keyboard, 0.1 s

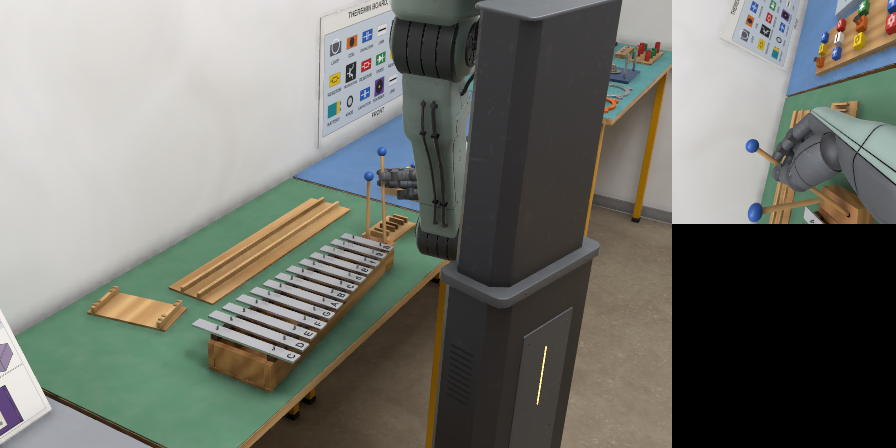R 133 803 1872, -100 -2 -9, -9 47 88, 3, tips 20 43 149, 31 65 150, 8 65 150, -14 52 67. Base. Camera 994, 1 44 90, 100 -3 0

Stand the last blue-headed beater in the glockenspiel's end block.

> d1 r2 s8 i3 x3
